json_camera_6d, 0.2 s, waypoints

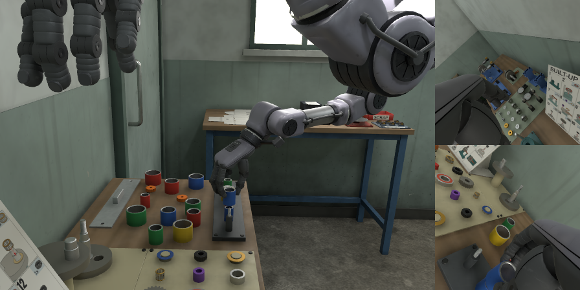R 33 123 978, -5 96 27, -91 6 -41, 25, tips 15 26 124, 22 67 125, 5 67 125, -12 43 56, -28 40 51. L -97 -64 290, -2 96 27, 22 -26 94, 96, tips 15 12 123, 26 -105 124, 5 -106 125, -16 -106 122, -40 -102 103. Base. Camera 484, 2 -96 -27
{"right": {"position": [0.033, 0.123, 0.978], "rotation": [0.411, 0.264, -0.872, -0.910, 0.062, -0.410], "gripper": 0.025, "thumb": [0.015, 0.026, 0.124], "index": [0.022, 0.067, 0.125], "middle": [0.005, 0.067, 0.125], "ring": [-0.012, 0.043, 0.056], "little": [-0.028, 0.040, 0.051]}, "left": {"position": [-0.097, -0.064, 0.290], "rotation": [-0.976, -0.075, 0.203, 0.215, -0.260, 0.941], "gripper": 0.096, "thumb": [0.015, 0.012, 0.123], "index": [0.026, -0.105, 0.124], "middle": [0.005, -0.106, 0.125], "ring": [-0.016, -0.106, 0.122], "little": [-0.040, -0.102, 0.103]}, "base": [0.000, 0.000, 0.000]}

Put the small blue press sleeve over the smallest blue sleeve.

{"right": {"position": [0.032, 0.134, 0.980], "rotation": [0.411, 0.285, -0.866, -0.910, 0.066, -0.410], "gripper": 0.011, "thumb": [0.019, 0.063, 0.108], "index": [0.021, 0.048, 0.119], "middle": [0.005, 0.047, 0.116], "ring": [-0.012, 0.043, 0.056], "little": [-0.027, 0.039, 0.051]}, "left": {"position": [-0.098, -0.064, 0.289], "rotation": [-0.976, -0.077, 0.204, 0.217, -0.260, 0.941], "gripper": 0.096, "thumb": [0.015, 0.012, 0.123], "index": [0.026, -0.105, 0.124], "middle": [0.005, -0.106, 0.125], "ring": [-0.016, -0.106, 0.122], "little": [-0.040, -0.102, 0.103]}, "base": [0.000, 0.000, 0.000]}
